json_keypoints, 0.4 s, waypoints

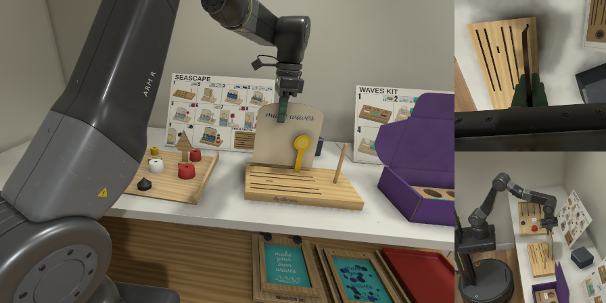R 575 -321 193, 0 0 -100, 100 1 0, 5. Base. Camera -99 -218 377, 91 7 -41, 10 -99 5
{"arm": {"points": [574.1, -320.4, 313.5, 562.1, -320.7, 193.4, 586.9, -320.5, 193.5]}, "base": [0.0, 0.0, 0.000]}

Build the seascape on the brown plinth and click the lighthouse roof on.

{"arm": {"points": [574.3, -318.7, 313.5, 564.7, -319.0, 193.4, 584.7, -318.9, 193.5]}}
